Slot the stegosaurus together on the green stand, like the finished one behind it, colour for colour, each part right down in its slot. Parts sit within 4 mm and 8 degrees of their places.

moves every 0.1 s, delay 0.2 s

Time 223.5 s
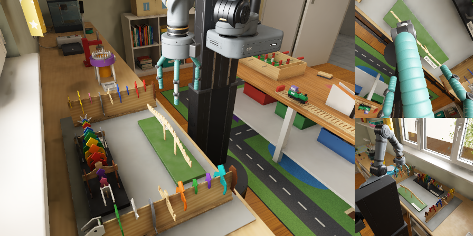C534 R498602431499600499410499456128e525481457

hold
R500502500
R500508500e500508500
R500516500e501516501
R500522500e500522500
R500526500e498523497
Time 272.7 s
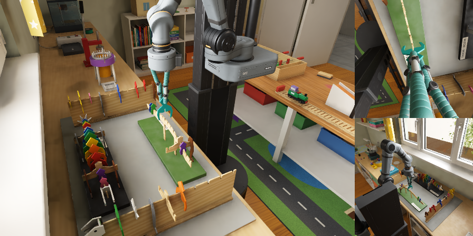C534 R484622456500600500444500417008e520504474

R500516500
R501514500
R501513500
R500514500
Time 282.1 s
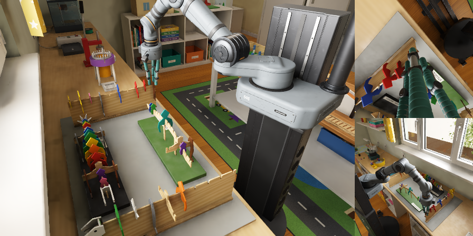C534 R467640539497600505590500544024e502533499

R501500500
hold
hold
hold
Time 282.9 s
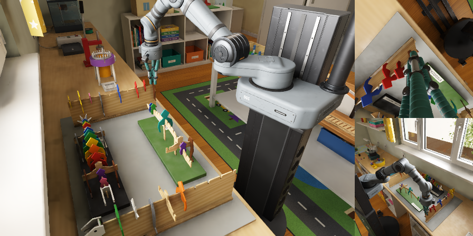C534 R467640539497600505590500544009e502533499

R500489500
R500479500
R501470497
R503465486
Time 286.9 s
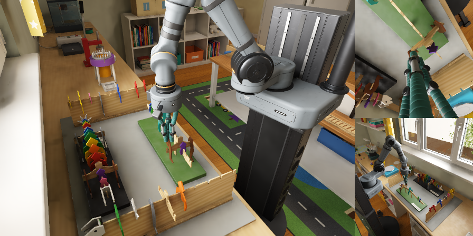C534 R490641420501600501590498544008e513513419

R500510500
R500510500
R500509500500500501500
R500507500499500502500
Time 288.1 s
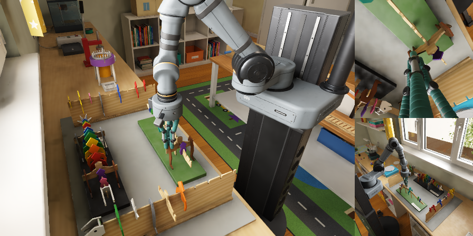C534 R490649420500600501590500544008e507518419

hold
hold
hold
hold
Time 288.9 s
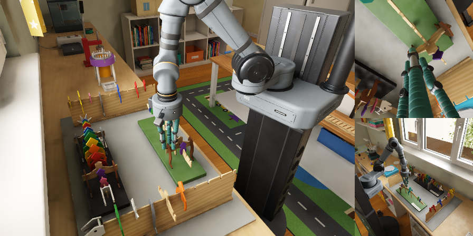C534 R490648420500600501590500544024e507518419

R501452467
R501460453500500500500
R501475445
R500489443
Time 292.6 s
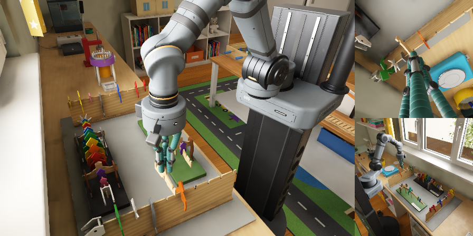C534 R489620363498600499586502551008e531512391

R494497561501476499500
R495500561501476499500
R495501560501475499500
R495501560501475499500
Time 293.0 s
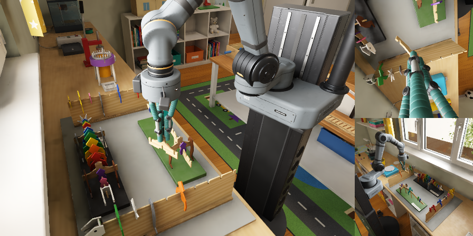C534 R486613391499600498560502580008e532505408

R494501560501475500500
R494500559501476500500
R494500560501476500500
R494500560501475500500
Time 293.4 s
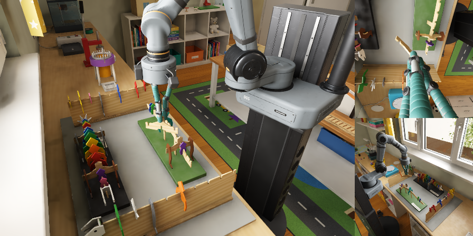C534 R484614417499600499527502596008e531503422

R494500560501475500500
R494500559501475500500
R494501558501476500500
R494505555500477500500
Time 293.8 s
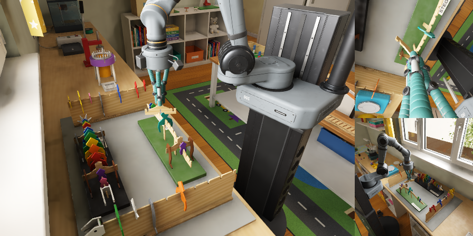C534 R481614443499600499490501600008e528502437

R494512549500479500500
R496523533501486500500
R498531516501493500500
R499527505
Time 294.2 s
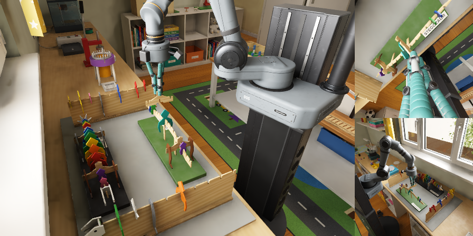C534 R479617466500600499460501592008e522504452

R500517500
R501508499
hold
hold
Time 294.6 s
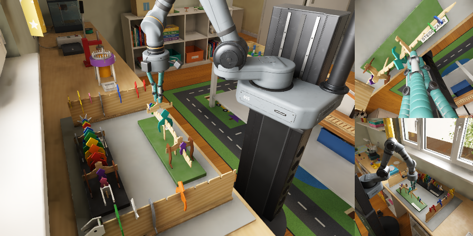C534 R479627469500600500456500590008e514507456

hold
R499509500500500501500
R499518500
R500519500
R500515500
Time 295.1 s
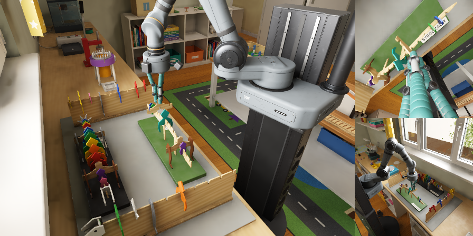C534 R479629468499600500456500590008e513508457

R500514500
R500514500
R500511500
R500508500
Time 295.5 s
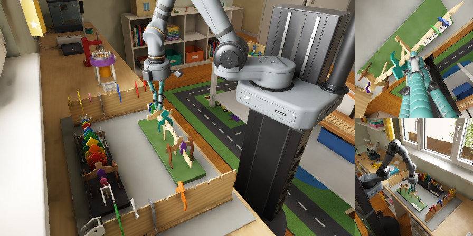C534 R479637468499600500456500590008e507512458

R500505500
hold
hold
R500501500500500500516
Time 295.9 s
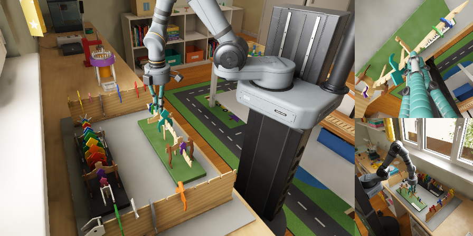C534 R479640468499600500456500590008e504514459

hold
hold
hold
hold
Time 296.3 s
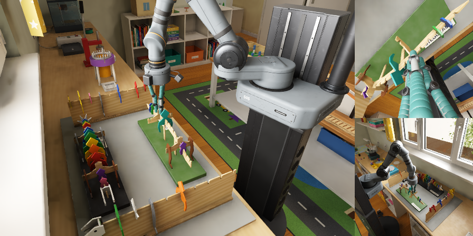C534 R479641468499600500456500590015e504514459

hold
R499494500
R499485499
R499473492500502500500
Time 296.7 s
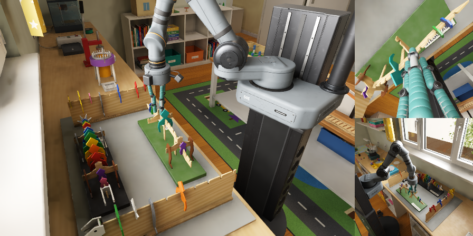C534 R479641468499600500456500590024e504514459

R498461480500507500500
R495464464500513499500
R492479449500518499500
R490493440500521499500
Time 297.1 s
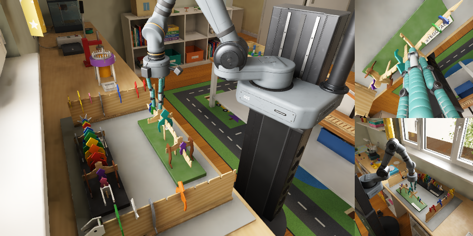C534 R478629465499600500460500592024e513508454

R490499437500523500500
R491500437499523500500
R491499438499522500500
R490500437499522500500
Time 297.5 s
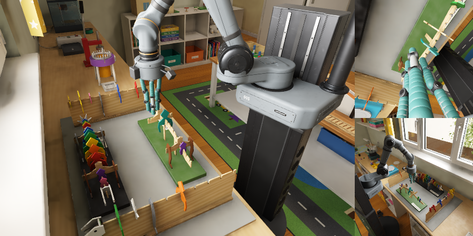C534 R474624440499600500490500599024e515507437

R490500437499523501500
R490500438499523501500
R491500438499522501500
R490500438499522501500
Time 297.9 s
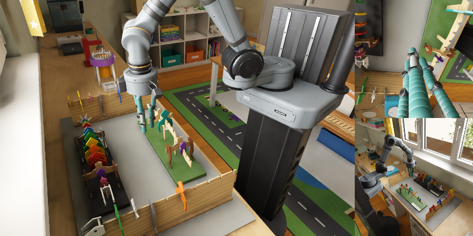C534 R470624413499600500523500597024e514510420

R490500438499523501500
R490500438499523501500
R490500438499522501500
R490500438499522501500
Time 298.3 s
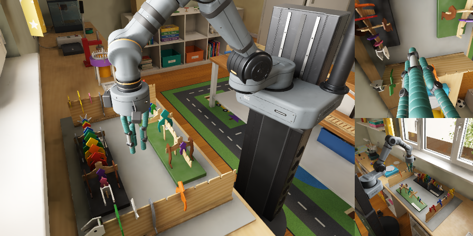C534 R466624386499600500554501584024e512516404

R490500438499522501500
R490502442499521501500
R491506450499518501500
R493515464498513501500
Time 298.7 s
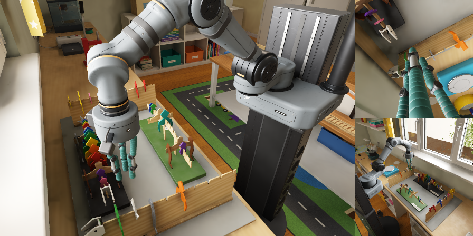C534 R462623359499600500579501561024e509527388

R495525482498507501500
R496527495
R497519500
R499510501
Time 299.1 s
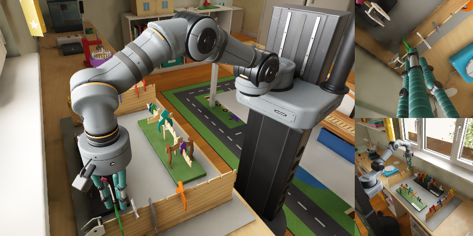C534 R460630343498600499590502544024e506540378

R500504500500500501500
hold
hold
hold
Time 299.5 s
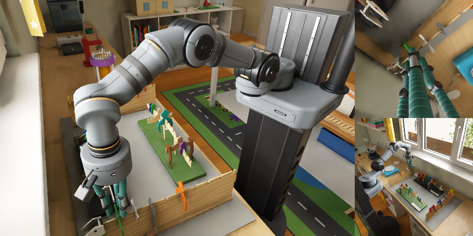C534 R459636343498600498590503544024e506542377

R500499501500500500476
hold
R500500500
hold
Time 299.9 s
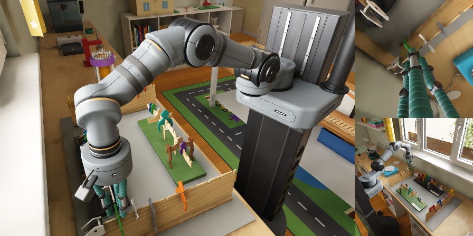C534 R459635343497600499590503544022e506542377

hold
hold
hold
hold
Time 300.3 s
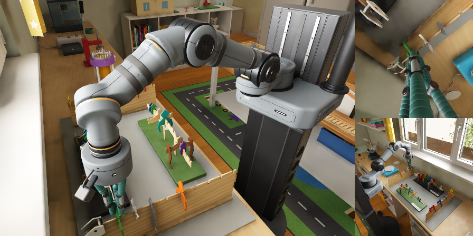C534 R459635343497600499590503544009e506542377

R500496500
R500489500
R500474501
R500457501
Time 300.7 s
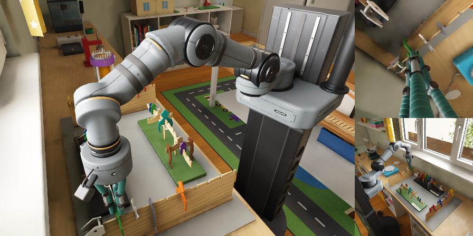C534 R459634343497600499590503544008e506542377

R502447505500498500500
R504444512500495500500
R508454526500489499500
R512471543501482499500
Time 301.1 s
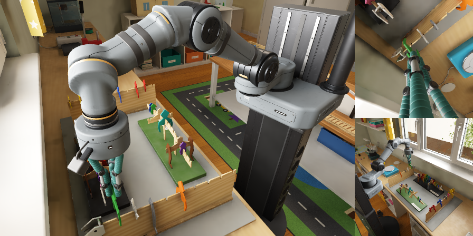C534 R460616344496600498589504546008e508534380

R514487556501477499500
R516496560501476499500
R517500560501475499500
R516501561502475498500
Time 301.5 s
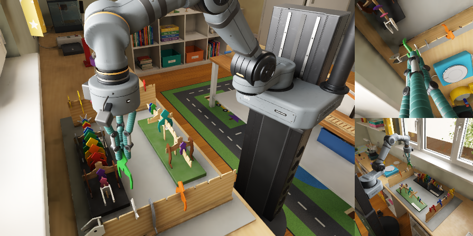C534 R465604363497600497573504569008e515519393

R516501561502475498500
R516501561501474499500
R516500561501474499500
R516500560501475499500
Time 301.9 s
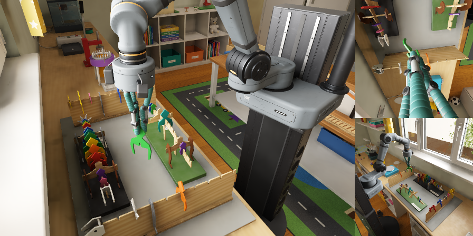C534 R472605389498600498542503591008e522508409

R516501560501475499500
R516501561502475499500
R516500560502475499500
R515500560501474499500e513496535
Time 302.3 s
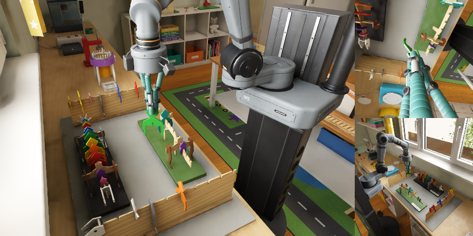C534 R478605415498600498506502600008e530503425

R515500558501475499500e512497534
R514500554501478499500
R511501542501483499500
R506501524501490500500
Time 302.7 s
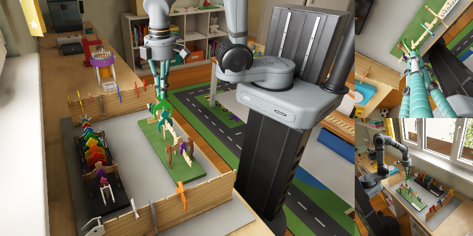C534 R485605440499600499469501595008e536501439

R502501510501495500500
hold
hold
hold
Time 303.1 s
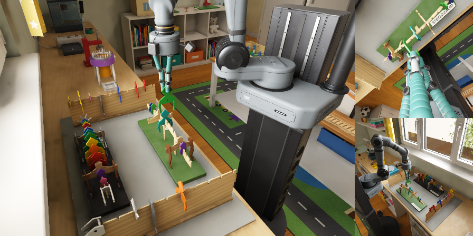C534 R488605450499600499456500590008e539500445

hold
R500508500
R500518500
R500527500
R499531501
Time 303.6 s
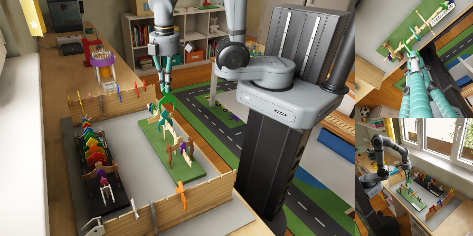C534 R488606450499600500456500590008e537501445

R500531500
R500529500
R500524500
R500518500
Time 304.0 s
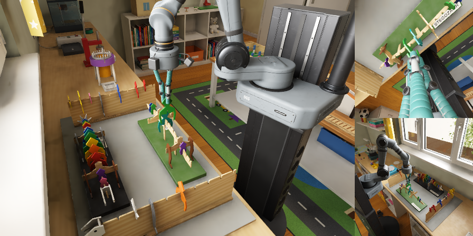C534 R487619450500600499456500590008e528502446

R501514500
R501513500
R500514500
R500514500
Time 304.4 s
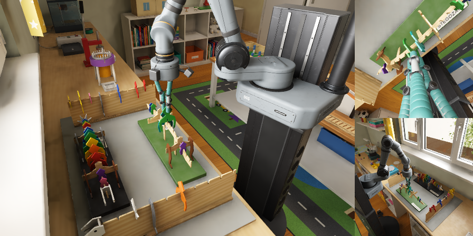C534 R487628450499600500456500590008e520505446

R500512500
R500508500
R500504500
hold
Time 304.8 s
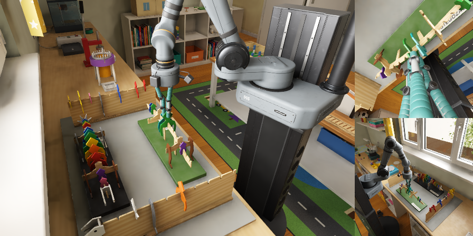C534 R487634450499600499456500590008e514507447

hold
R500501500500500500516
hold
hold
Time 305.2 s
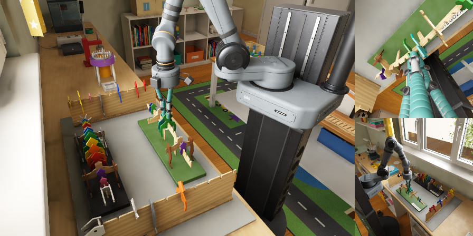C534 R487635450499600499456500590008e513507447

hold
hold
hold
R500495500
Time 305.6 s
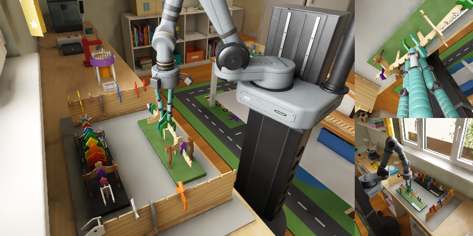C534 R487635450499600499456500590024e513507447

R500486500
R499476496
R498470488501501500500
R495475473501504500500
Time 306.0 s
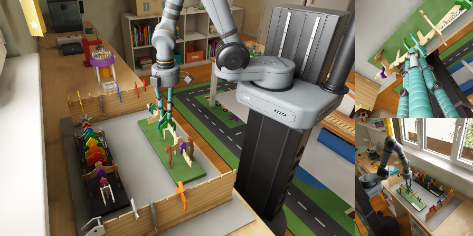C534 R487632450499600499456500590024e516506447

R491488454501507500500
R489498442501508500500
R488501437501509501500
R488500436500509502500
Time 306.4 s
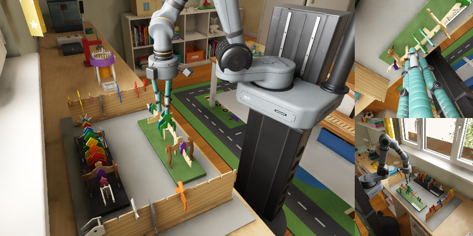C534 R485622439498600500461499592024e524503439

R489499437500509501500
R488500437500509501500
R487501437500509502500
R488500437500509502500
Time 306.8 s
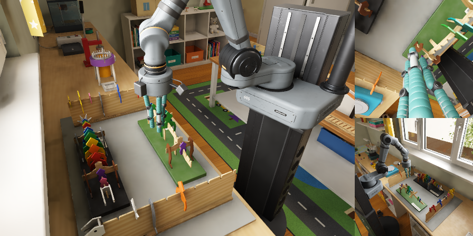C534 R480622411498600502474497597024e521506421

R488499437500510501500
R488500437500510501500
R488500437501509502500
R488500437501508502500
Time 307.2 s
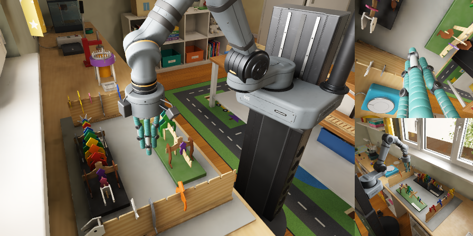C534 R475622384497600504488496599024e518512403

R488500439500508502500
R489507449499507501500
R492520465499505501500
R494532482499503501500
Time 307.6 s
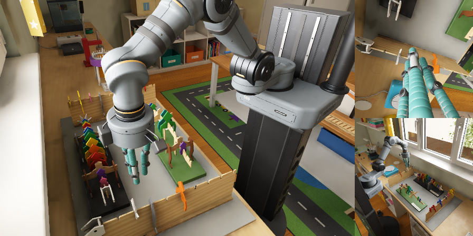C534 R470622357497600507502494600024e514524385

R497538494
R498533500
R499522501
R498511501
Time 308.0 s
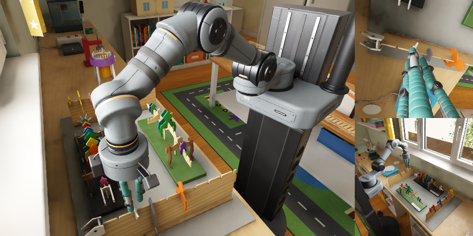C534 R468635346497600507507493600024e511535377

hold
hold
hold
hold
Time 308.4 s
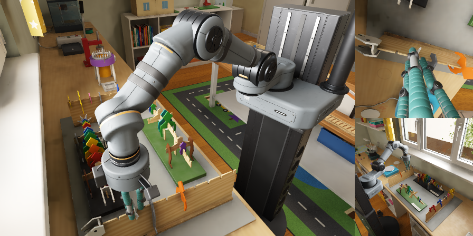C534 R468641347496600506507494600024e509538376

R500500500500500500476
hold
hold
hold
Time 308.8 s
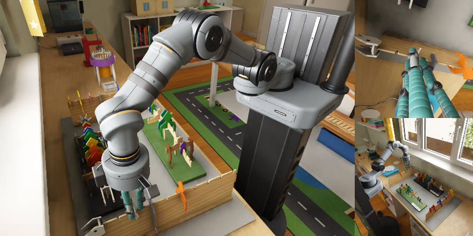C534 R468641347496600506507494600022e509538376

hold
R500500500
hold
hold
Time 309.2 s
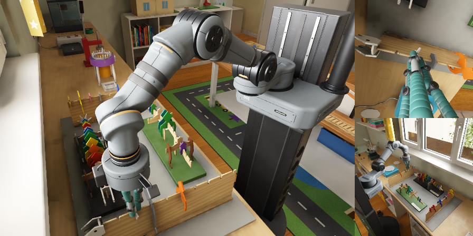C534 R468641347496600506507494600010e509538376

R500499500
R500494500
R500488500
R500477501
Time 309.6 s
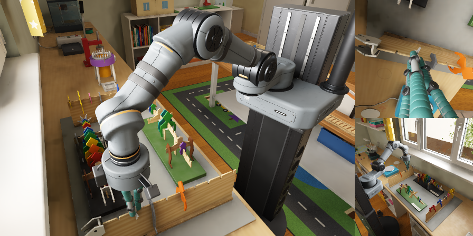C534 R468641347496600506507494600009e509537376

R500470503500499500500
R500473514501496500500
R500483527501492500500
R499492542500488500500
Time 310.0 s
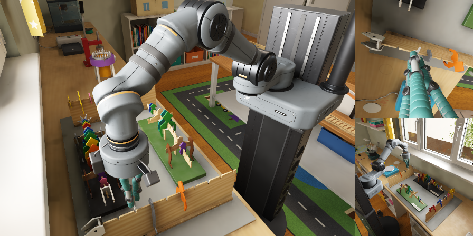C534 R468630348496600505505495600009e511533378

R499498554500484499500
R499500560501482499500
R499500561501482499500
R499500561501482499500
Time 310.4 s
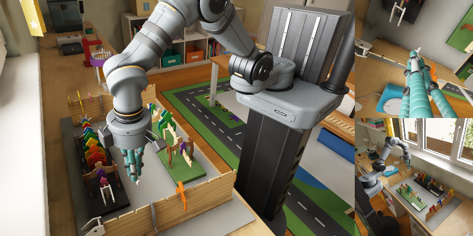C534 R468627367494600505485494599009e513522390

R499500560501482499500
R499500560501482500500
R499500560500482500500
R499500560500483499500
